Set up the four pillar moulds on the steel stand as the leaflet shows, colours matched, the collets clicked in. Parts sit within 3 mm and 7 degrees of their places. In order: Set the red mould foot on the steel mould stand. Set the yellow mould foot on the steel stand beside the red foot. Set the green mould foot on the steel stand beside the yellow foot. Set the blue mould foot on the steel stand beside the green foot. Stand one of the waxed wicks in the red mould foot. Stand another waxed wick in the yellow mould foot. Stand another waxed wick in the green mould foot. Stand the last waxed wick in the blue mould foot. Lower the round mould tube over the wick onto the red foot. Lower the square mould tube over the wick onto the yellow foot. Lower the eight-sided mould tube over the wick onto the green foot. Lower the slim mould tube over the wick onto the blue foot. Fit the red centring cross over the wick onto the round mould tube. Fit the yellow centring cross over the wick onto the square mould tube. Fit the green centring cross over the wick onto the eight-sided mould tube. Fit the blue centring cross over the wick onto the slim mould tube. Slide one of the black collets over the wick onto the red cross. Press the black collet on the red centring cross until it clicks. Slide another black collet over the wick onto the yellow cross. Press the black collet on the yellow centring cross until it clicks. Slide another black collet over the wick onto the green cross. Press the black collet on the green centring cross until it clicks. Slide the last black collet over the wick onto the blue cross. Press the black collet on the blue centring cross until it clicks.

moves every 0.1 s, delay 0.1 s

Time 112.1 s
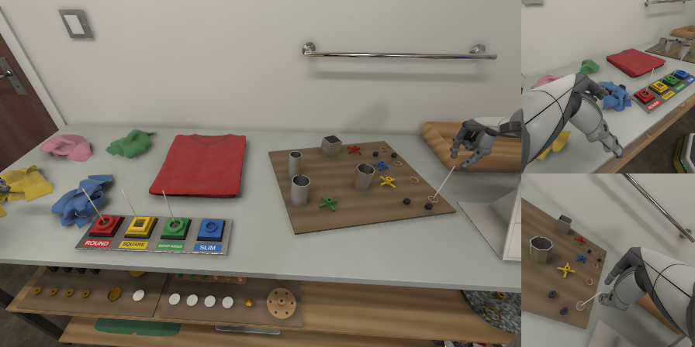C540 R632590374500600506496494600011t515531635i517570636m507547580r489543571e648519260 L347594336548587485470500404104t509510633i525388635m507387635r489387631e354572247 E485540

hold
hold
R500504498t501502500i500498500
R500511498
R501517499
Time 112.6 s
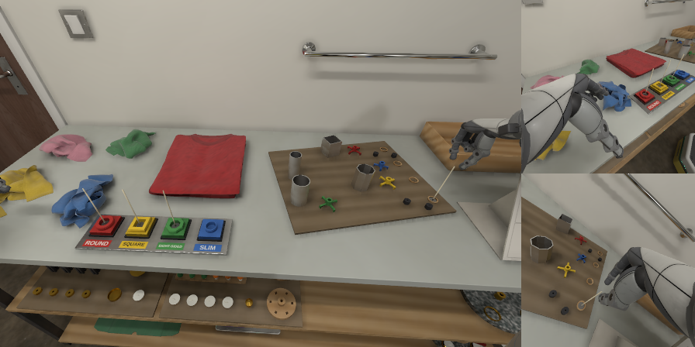C540 R632591374499600506496494600010t515532635i517569636m507547580r489543571e648519261 L347594336548587485470500404104t509510633i525388635m507387635r489387631e354572247 E485540

R501519500499500500500
R500515499
R500508499
R500503499
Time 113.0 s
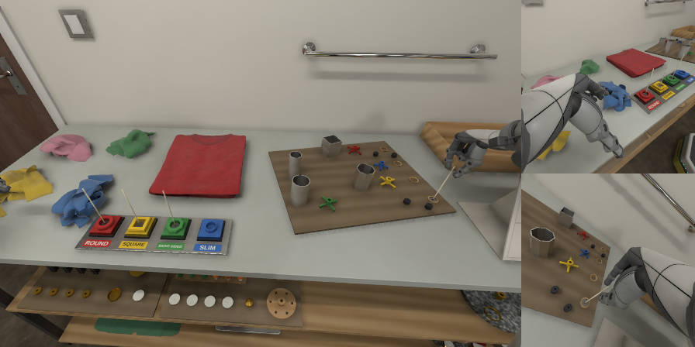C540 R632598374500600505496495600008t516533634i517568636m507547580r489543571e647520263 L347594336548587485470500404104t509510633i525388635m507387635r489387631e354572246 E485540

hold
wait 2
R501499499
R501500499
R501500499
